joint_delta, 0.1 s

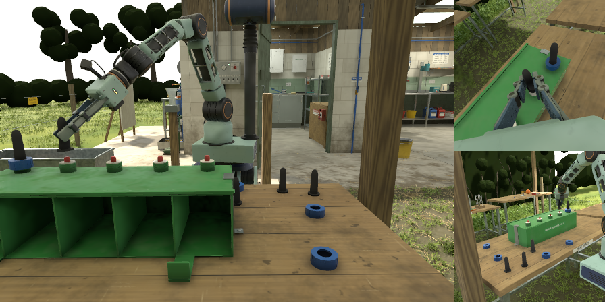R joints 21 23 6 96 -56 20 -115, 681 -264 242, 63 -44 -64, -58 -82 0, 18. Torso joints 249. Base. Camera 1346 255 350, -96 -16 -21, -16 99 -1

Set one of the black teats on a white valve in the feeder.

R487504484509480489525499
